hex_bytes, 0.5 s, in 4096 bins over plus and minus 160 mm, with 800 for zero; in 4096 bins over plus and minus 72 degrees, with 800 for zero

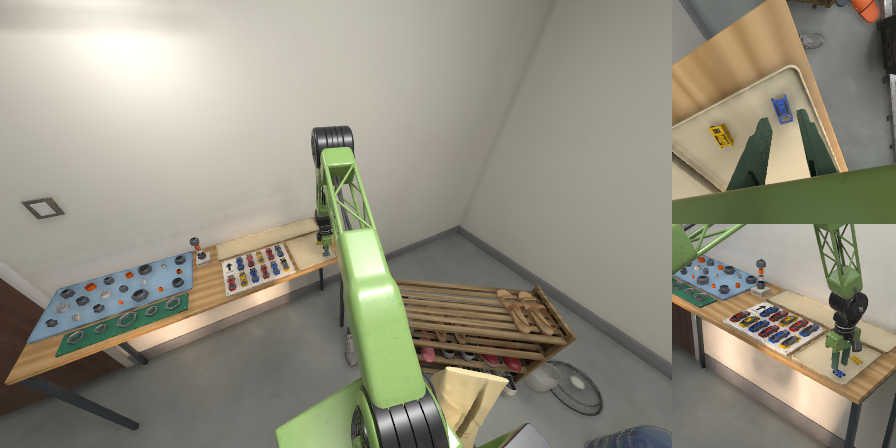R -59 894 914, 0 100 0, 26 0 -97, 33. Base. Camera 931, 0 61 79, 100 0 0

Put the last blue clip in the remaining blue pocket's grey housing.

8377FC86C7FA7F47E9AE6800800800
